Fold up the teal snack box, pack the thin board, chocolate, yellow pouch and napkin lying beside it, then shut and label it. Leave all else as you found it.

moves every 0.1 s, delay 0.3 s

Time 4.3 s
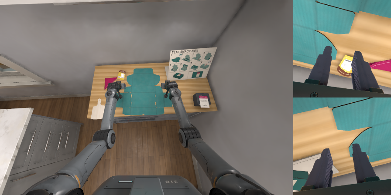C569 R542709364491586550401490499035e557640249 L445709363509586550401511499035e445641247 E500569

R500513500e500514499 L500513500e500514500
R500519499e500520499 L501519499e501520499
R500519500e501520499 L500519500e500520499
R500514500e501515500 L500514500e500515500
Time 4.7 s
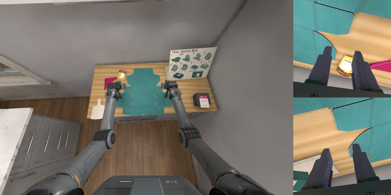C569 R542709364491586550401490499035e557641249 L445709363509586550401511499035e445642247 E500569

R500506500e500507500 L499506500e500507500
hold
hold
R500501500
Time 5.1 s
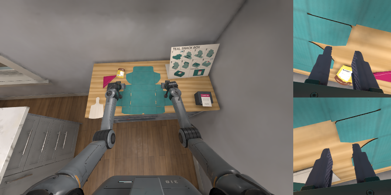C569 R542709364491586550401490499035e557640249 L445709362509586550401510499035e445642247 E500569

hold
R499502500 L501502500
R496512501 L505513501
R493522501 L508523502
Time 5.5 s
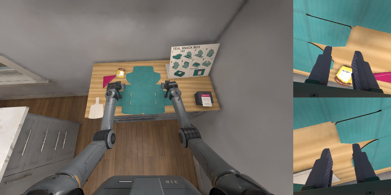C569 R542709364491586550401490499035e557640249 L445709362509586550401511499035e445641246 E500569

R494519501 L505519501
R497511500 L501510500
L500505500
R500504499
